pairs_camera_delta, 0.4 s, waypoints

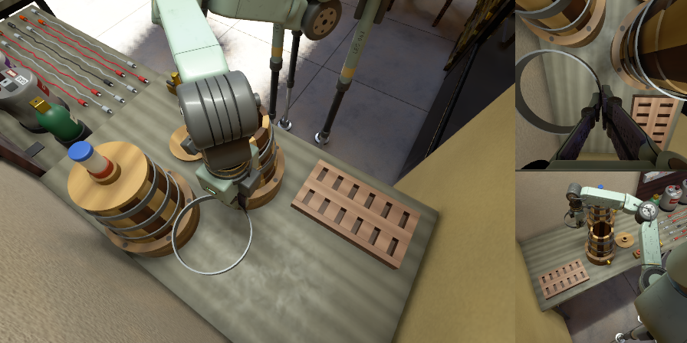R -42 54 477, 0 48 88, 56 -73 40, 1. Base. Camera 652, -1 -45 -89

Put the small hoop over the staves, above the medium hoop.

position x=+16 y=-110 z=-46 rotation rx=-0.9 ry=-0.4 rz=+0.1 grip=-1 | base forward=+0 left=+0 turn_left=+0.0
